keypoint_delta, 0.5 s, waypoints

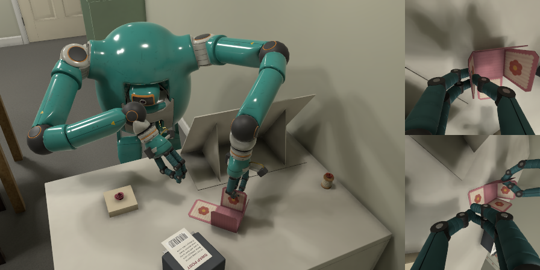R -55 767 791, 56 76 -33, 67 -65 -37, 0, tips 0 -3 144, 12 4 146, -12 4 146. L 116 787 748, -4 100 -5, -52 -6 -85, 0, tips 0 6 145, 12 -9 146, -12 -5 146. Base. Camera 854, 1 61 80, 100 -2 0

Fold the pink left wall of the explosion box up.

R524568452507500519509501523t500501500i500499499m500498500 L500502500498500496503500504t500485492i500510496m500513494 B500500500
